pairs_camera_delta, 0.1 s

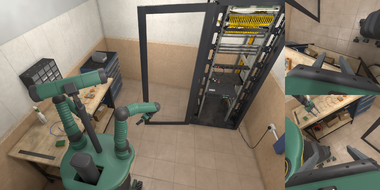R -12 213 1415, -44 47 77, 51 -57 64, 110. L -560 294 1735, 12 47 87, -20 87 -45, 52. Base. Camera 2442, -5 -74 -67

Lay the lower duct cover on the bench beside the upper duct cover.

R: position x=+2 y=+0 z=+1 | L: position x=+1 y=+0 z=+0 rotation rx=+0.0 ry=-0.1 rz=+0.1 | base forward=+30 left=-45 turn_left=+0.1
